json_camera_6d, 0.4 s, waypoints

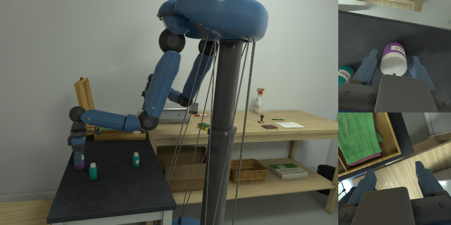R -185 -40 1732, -31 92 23, -4 -25 97, 77. L -426 225 1101, -6 97 24, -21 -25 95, 62. Base. Camera 553, 5 -97 -25
{"right": {"position": [-0.185, -0.040, 1.732], "rotation": [-0.950, -0.291, -0.112, -0.037, -0.252, 0.967], "gripper": 0.077}, "left": {"position": [-0.426, 0.225, 1.101], "rotation": [-0.977, -0.008, -0.214, -0.205, -0.249, 0.946], "gripper": 0.062}, "base": [0.000, 0.000, 0.000]}

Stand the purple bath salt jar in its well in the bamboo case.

{"right": {"position": [-0.185, -0.040, 1.732], "rotation": [-0.950, -0.291, -0.112, -0.037, -0.252, 0.967], "gripper": 0.077}, "left": {"position": [-0.426, 0.224, 1.101], "rotation": [-0.977, -0.007, -0.214, -0.205, -0.249, 0.947], "gripper": 0.039}, "base": [0.000, 0.000, 0.000]}
